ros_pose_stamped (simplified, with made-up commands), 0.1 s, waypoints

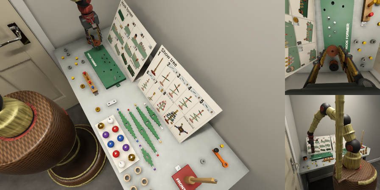R 611 213 112, 0 0 -100, -99 17 0, 45. Base. Camera 289 -555 877, 32 33 -89, 73 -68 1
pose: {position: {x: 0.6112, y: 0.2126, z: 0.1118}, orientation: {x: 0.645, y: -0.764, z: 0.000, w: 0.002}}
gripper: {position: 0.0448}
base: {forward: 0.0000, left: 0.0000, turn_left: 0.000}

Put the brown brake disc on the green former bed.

pose: {position: {x: 0.6116, y: 0.2144, z: 0.1105}, orientation: {x: 0.644, y: -0.765, z: -0.003, w: 0.004}}
gripper: {position: 0.0361}
